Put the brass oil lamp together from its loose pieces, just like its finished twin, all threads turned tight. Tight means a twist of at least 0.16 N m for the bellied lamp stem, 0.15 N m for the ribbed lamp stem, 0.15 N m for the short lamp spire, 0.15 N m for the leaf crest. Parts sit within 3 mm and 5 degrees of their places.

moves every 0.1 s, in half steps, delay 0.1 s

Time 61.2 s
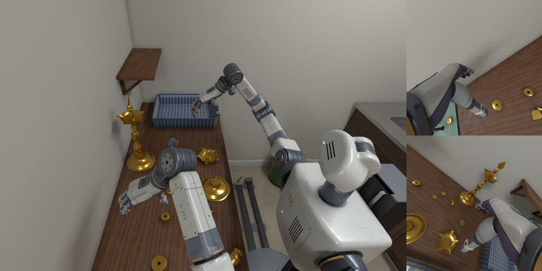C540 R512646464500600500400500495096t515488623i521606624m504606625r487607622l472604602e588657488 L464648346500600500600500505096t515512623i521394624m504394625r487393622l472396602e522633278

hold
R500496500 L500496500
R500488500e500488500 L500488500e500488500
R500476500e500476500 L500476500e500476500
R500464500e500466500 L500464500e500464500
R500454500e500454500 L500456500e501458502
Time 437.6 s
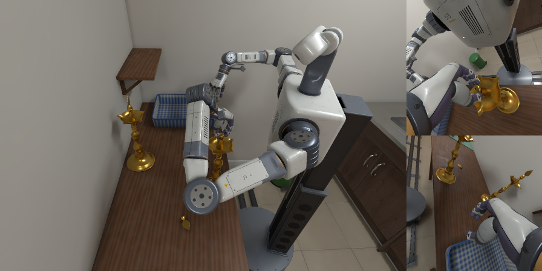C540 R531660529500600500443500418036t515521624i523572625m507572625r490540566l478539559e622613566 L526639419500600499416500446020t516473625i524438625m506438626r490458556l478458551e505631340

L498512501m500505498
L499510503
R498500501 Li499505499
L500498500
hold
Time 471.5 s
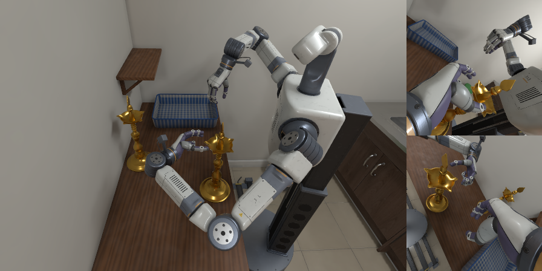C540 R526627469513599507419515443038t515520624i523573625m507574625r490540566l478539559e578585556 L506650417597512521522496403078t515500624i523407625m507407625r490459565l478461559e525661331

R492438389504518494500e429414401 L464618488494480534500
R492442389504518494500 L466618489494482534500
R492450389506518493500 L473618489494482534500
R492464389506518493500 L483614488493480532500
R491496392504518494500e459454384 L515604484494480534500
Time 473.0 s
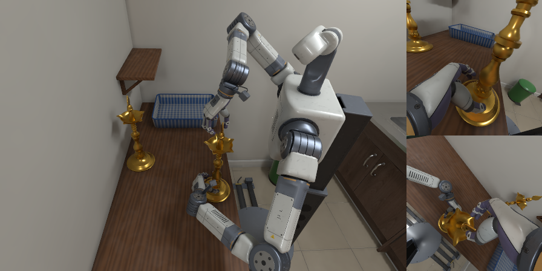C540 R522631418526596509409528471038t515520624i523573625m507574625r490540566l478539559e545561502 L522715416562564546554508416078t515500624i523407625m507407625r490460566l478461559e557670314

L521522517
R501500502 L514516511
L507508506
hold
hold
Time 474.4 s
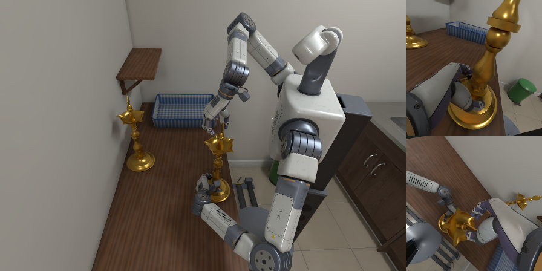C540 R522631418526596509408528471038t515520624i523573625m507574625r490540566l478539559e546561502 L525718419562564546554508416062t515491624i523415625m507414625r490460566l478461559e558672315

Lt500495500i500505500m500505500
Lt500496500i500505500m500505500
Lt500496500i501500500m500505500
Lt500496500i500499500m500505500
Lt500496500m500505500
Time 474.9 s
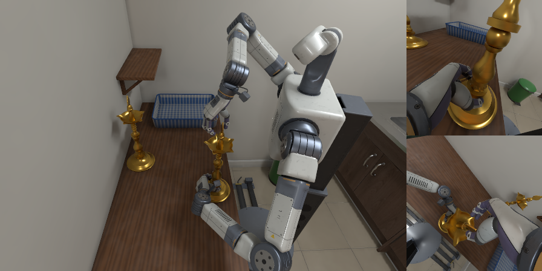C540 R522631418526596509408528471038t515520624i523573625m507574625r490540566l478539559e546561502 L525718419562564546554508416049t515485624i524419625m507422625r490460566l478461559e558672315

Lt500496500m500505500
Lt500501500m500505500
Lt500501500m499500500
Lt501488498i500506500m499505498r500500499l501500499
Lt502475495i499513499m499511496r500500497l501500497
Lt503466490i499517497m500517494
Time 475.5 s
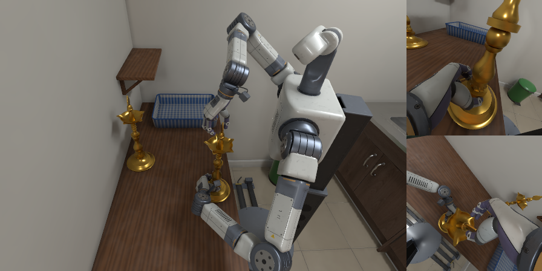C540 R522631418526596509408528470038t515520624i523573625m507574625r490540566l478539559e546561502 L525718419562564546554509416042t514481624i524420625m506426625r490460565l479461558e558672315

Lr500500497
Lt504468490i499518497m499518494r500500497l500500498
Ll500500498
Lr500500497l500499498
Lr500499497l500499498
hold
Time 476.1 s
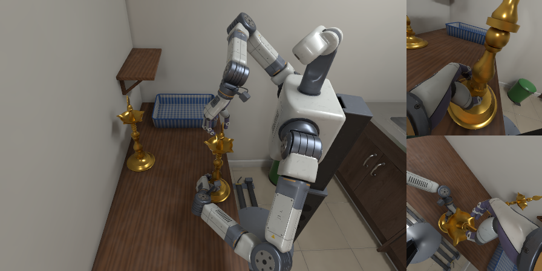C540 R522631418526596509408528470038t515520624i523573625m507574625r490540566l478539559e546561502 L525718418561564546554509416041t514479624i524421625m507427625r490460560l479460554e559672315

R498500496 Lr500499498l500499498
R498500490e502494490
R495500485
R491500485 Lt505468490i498518497r499499499l500499499
R484500485
R479500488
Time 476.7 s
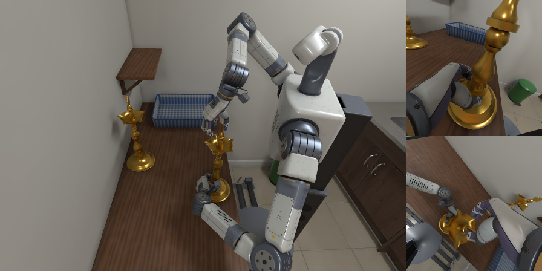C540 R521631415526596509409528471040t515519624i523573625m507574625r490540566l478539559e545561499 L525718419561564547554509416041t514479624i524421625m506427625r490459557l478458552e559672315

R476500491 Lr500499499
R473502499t500505500
R474502510t499506500
R479502521t498507500
R488500526
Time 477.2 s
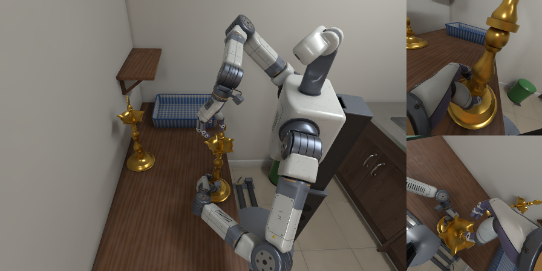C540 R516631414526596509409528471040t517518625i523573625m507574625r490540566l478539559e543563498 L525718418561564547554509416040t514479624i524421625m506427625r490458556l478458551e559672315

R498500528t496503499 L498500501
R507500525
R516502519t496499500
R523500511t497497500
R526500503t498495500e511488504
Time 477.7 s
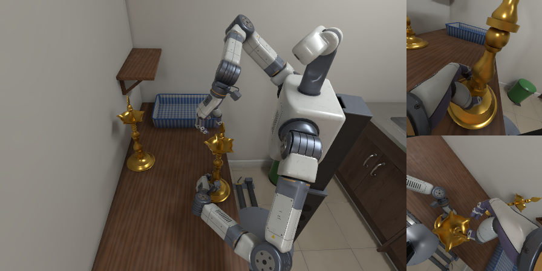C540 R517631420526596509408528471033t514526624i523573625m507574625r490540566l478539559e545563504 L525718418561564547554509416040t514479624i524421625m506427625r490458556l478458551e559672315

R525500493t499494500
R521500484t501494501
R513500476t502494501
R505500473t503495501
R494500474t505497501
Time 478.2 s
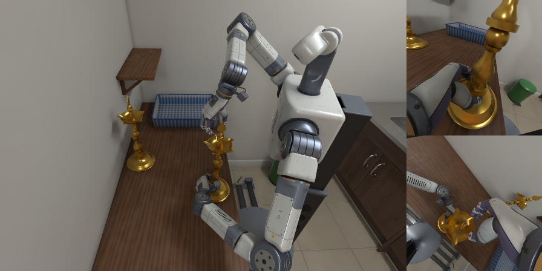C540 R521631417526596509409528470040t511519624i523573625m507574625r490540566l478539559e545561501 L525718419561564547554509416040t514479624i524421625m506427625r490458556l478458551e559672315

R486500476t506500501
R479498483t506503500
R472500493t505506500
R471500505t503507500 Lt507469490m499518494r500499500
R476500514t500508499
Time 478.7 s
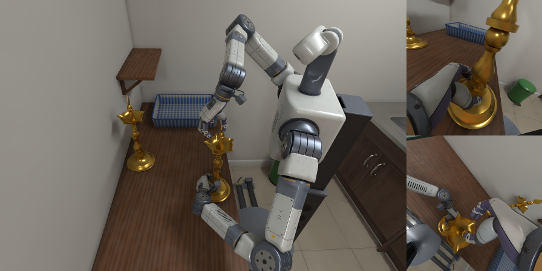C540 R517631414526596509409528470044t518515625i523573625m507574625r490540566l478539559e543563498 L525718419561564547554509416040t514479624i524421625m506427625r490458556l478458551e559672315

R483500521t498507499
R494502525t497505499
R501502526t495504499e510496522
R511500524t494501500
R518500516t494499500
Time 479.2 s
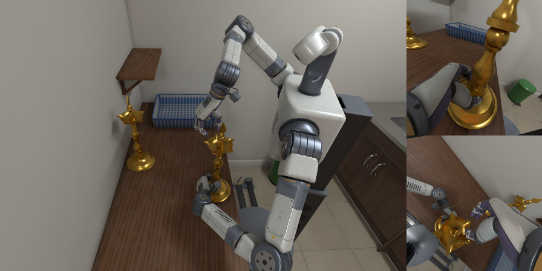C540 R515631419526596509408528471034t518525624i523573625m507574625r490540566l478539559e545563503 L525718418561564547554509416040t515479624i524421625m507427625r490457556l478458551e559672315

R526500508t495497500
R526500499t497495501
R524500489t499494501
R517500481t501494501
R510500475t503494501
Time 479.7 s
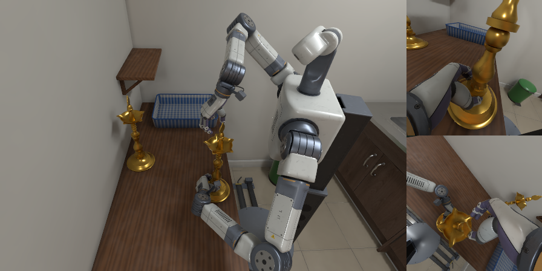C540 R521631419526596509408528471036t511523624i523573625m507574625r490540566l478539559e546561503 L525718419561564547554509416040t515479624i524421625m507427625r490457556l478458551e559672315

R501500473
R492500473t506498500
R483500477t507501500
R475500485t506505500
R472500498t504507500
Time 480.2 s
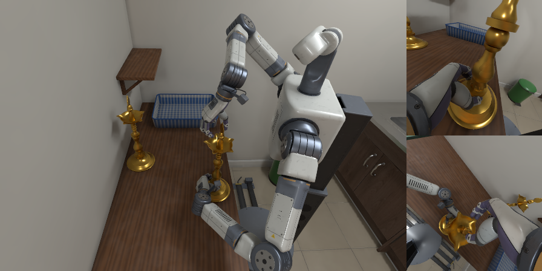C540 R520631414526596509409528470045t515513625i523573625m507574625r490540566l478539559e544562498 L525718419561564547554510416040t514479624i524421626m507427625r490457556l478458551e559672315

R473500508t502508499
R480500518t500508499e501500513
R487500524t498507499
R497500526t497505500
R507500525t495503500
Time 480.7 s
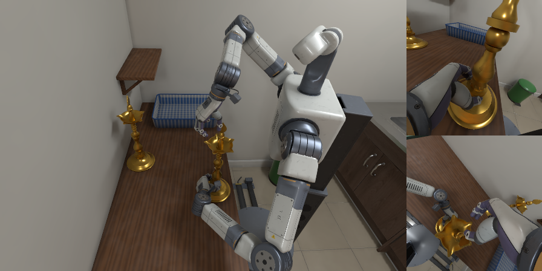C540 R515631417526596509408528471036t520523624i523573625m507574625r490540566l478539559e544563501 L525718418561564547554510416040t514479624i524421626m507427625r490457556l478458551e559672315

R514500520t495500500
R521500512t495497500 Lm499517495
R526500503t496495500
R526500494t497494501
R522500485t499493501
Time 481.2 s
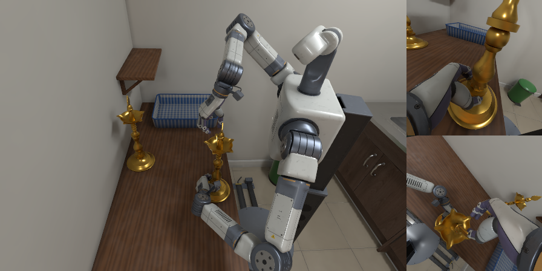C540 R519631420526596509408527471033t513525623i523573625m507574625r490540566l478539559e545562504 L525718418561564547554509416040t515479624i524421626m507427625r490457556l478458551e559672315

R516502477t501493501
R508502474t503494501
R498500472t505497500
R486498476t506500500
R478500482t507503500
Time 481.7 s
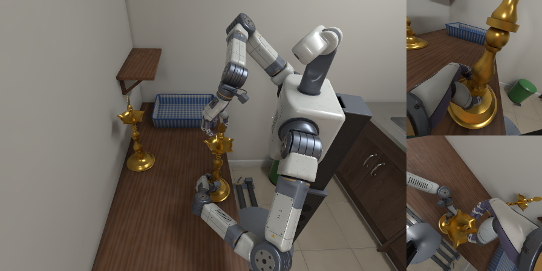C540 R521632415526596509409528470044t511515624i523573625m507574625r490540566l478539559e544562499 L525718419561564547554509416040t514479624i524421626m507427626r490457556l478458551e559672315

R473500490t506506500e497502488
R471500500t504507500
R475500512t501508500 Lt508469490i498519496m498518494
R483502521t499507499
R492500526t497506499
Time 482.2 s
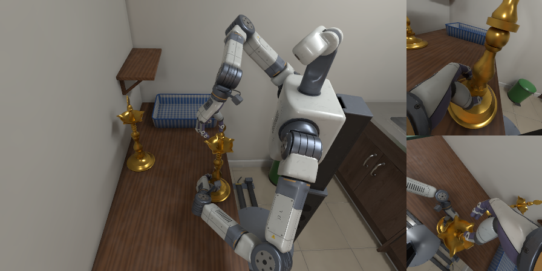C540 R515632415526596509409528471040t520519625i523573625m507574625r490540566l478539559e543563499 L525718419561564547554510416040t515479624i523421625m507427626r490457556l478458551e559672315

R503500525t496504499
R511500524t495502500
R517500518t495500500
R522500509t496497500
R524500500t497495501
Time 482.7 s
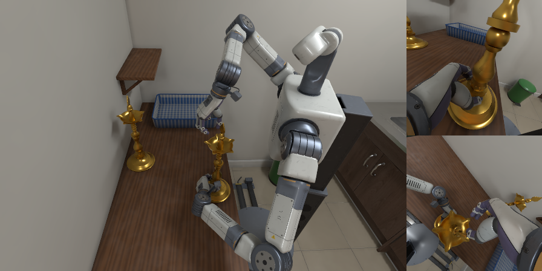C540 R517632420526596509408527471032t515526624i523573625m507574625r490540566l478539559e545562504 L525718418561564547554510416040t515480624i523421625m507428625r490457556l478458551e559672315

R524502491t498494501
R518500483t499493501
R512500479t501494501
R505500478t503495501
R499500478t505497500 L501500502497500499500
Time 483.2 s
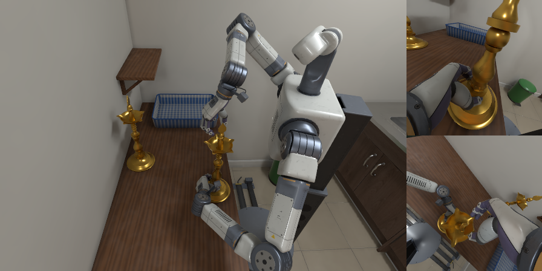C540 R521632417526596509409528470040t510519624i523573625m507574625r490540566l478539559e545561501 L525718419561564547554510416040t515480624i523421625m507428625r490457556l478458551e559672315

R496500482t507500500
R494500487t507502500
Rt507505500
Rt506507500
Rt505508500
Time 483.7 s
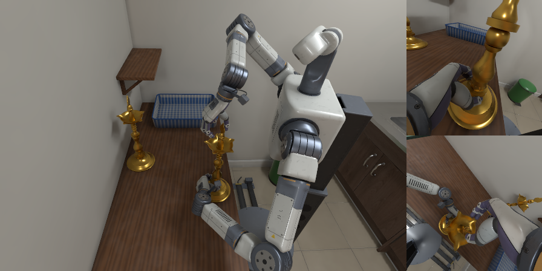C540 R521632415526596509409528470045t514514625i523573625m507574625r490540566l478539559e544562499 L525718419561564547554510416040t515480624i523421625m507428625r490457556l478458551e559672315

Rt504509499
R498500501497502504500t500502499i500496500m500496500e508490503
R503500507495502509500t499500499
R509496514496500515500t498500500m500496501
R515494517495500518500i500496500m500496500
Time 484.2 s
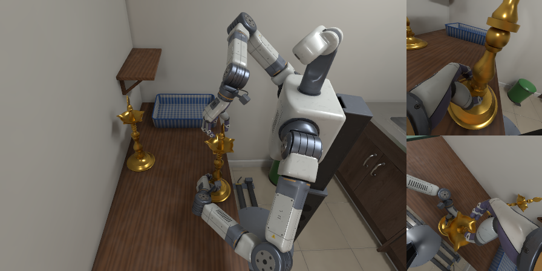C540 R522632415522597507407523470039t516516624i523570625m507570625r490540566l478539559e547559501 L525718419561564547554510416040t515480624i523421625m507428625r490457556l478458551e559672315

R517490517494500520500i500496500m500495500
R515488513492500521500i500496500m500495500
R511488510492500521500i500496500m500495500
R509490509494500516500i500496500m500495500
R506492508497500512500i500496500m500495500
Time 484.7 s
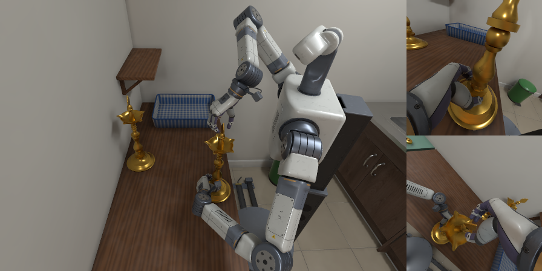C540 R525629419504600501405504470033t515516625i523564625m507564625r490540566l478539559e553554506 L525718419561564547554510416040t515480624i523421625m507428625r490457556l478458551e559672315

Ri500496500m500495500
Ri500496500m500495500 Li499517497m498516495
Ri500496500m500495500
Ri500496500m500495500
Ri500496500m500495500
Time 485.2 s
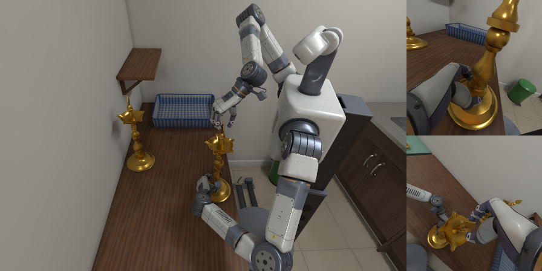C540 R525628419500600500405500470026t515516625i524558625m507556625r490540566l478539559e554553506 L525718418561564547554510416040t515480624i523421625m507428625r490457556l478458551e559672315

Ri500495500m500495500
Ri500495500
Ri500495500m500499500
Rt501514498i499497498m499495497
Rt502526494i498492495m498490494r500500497l501500498
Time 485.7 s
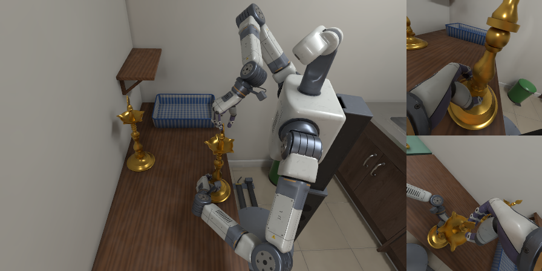C540 R525628419500600500405500470021t515517625i524553626m507552626r490540566l478539559e554553506 L525718418561564547554510416041t515480624i523422625m507428625r490457556l478458551e559672315

Rt503536488i496487492m498485490
Rt503529489i496486493m498484490r500500497l501500497
R504498505t502524490i496484493m499483490r500500497
Ri498483493m498482491r500500497l500500498
R506498504500506500500i498482492m498482490r500500497l500500498
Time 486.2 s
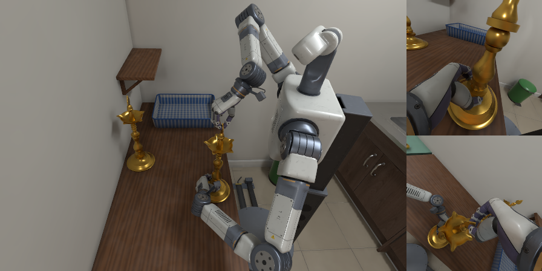C540 R525628419500600500405500470000t517536621i522551624m506548624r490540562l479539556e554553506 L525718418561564547554510416040t515480624i523422625m506428625r490457556l478458551e559672315

R505500502500514500500i495483492r500500497l500501498
R507502501500528500500t501525489l500501498e512480470
R507502501499542498500
R507500501499550498500i495486493r500501498l500501498
R506502499500554500500e515472438
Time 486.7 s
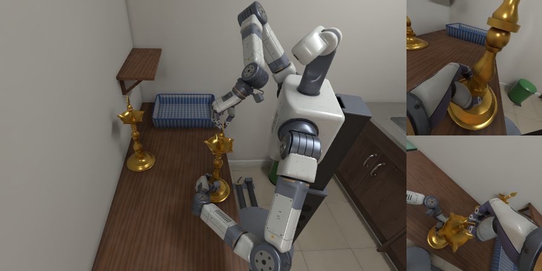C540 R524628419500600500400500492000t517535622i524549624m506548625r490540558l479540553e557549498 L524718419561564547554510416040t515480624i523421625m506428625r490457556l478458551e559672315

R506502499500556500500
R508502498500556500500m498483489r499501499l500501499e500492443
R508502498500550500500e476514458
R507502497502544499500e462528471
R505502496499534498500r500502499e466528479
